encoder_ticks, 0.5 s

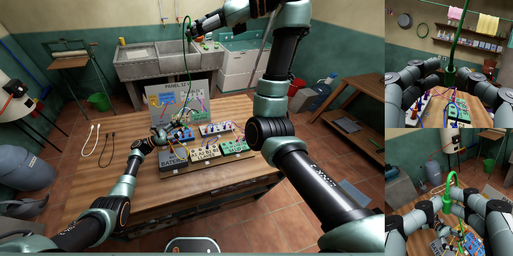R joints 69 -6 91 59 -106 74, 587 -1 638, 29 87 -41, 94 -34 -6, 5, tips 0 -15 145, 12 7 146, -12 8 147. L joints 23 2 55 116 -76 -8, 607 54 231, 34 -88 32, -94 -30 18, 21, tips 0 19 145, 12 -18 147, -12 -19 147. Torso joints 837. Base. Head 0 48. Camera 134 0 747, 67 0 -74, 0 -100 0
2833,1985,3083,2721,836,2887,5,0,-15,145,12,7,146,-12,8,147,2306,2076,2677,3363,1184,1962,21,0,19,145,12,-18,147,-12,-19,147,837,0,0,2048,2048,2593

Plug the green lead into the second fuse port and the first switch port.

2833,1985,3083,2721,836,2887,0,0,-1,138,12,-5,141,-12,-5,141,2306,2077,2678,3362,1185,1962,5,0,11,145,12,-9,147,-12,-10,146,837,0,0,2048,2048,2593
